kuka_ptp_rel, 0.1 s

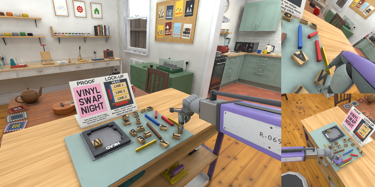R joints 9 76 75 -20 -44 35, 684 -136 55, 0 0 -100, 84 -55 0, 29, tips 15 14 122, 15 80 123, 7 36 86, -9 31 78, -18 33 70. Torso joints 708. Base. Camera 144 388 550, 83 -40 -38, -43 -90 1

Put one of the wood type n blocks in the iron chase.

PTP_REL {A1 -0.04, A2 -0.63, A3 1.6, A4 -0.27, A5 0.58, A6 0.39}
GRIP(28.8)
